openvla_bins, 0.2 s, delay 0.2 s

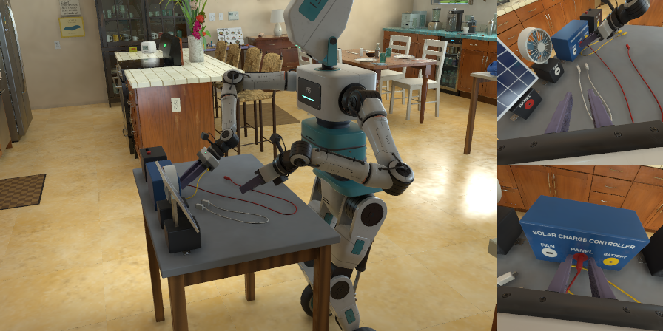R -263 71 1844, -73 68 -2, -32 -31 90, 34. L -2 71 1547, -60 41 69, 64 -28 71, 33. Base. Camera 736, -3 -94 -34

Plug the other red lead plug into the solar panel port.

135 121 129 128 128 126 67 128 128 128 128 128 128 66 128 128 128
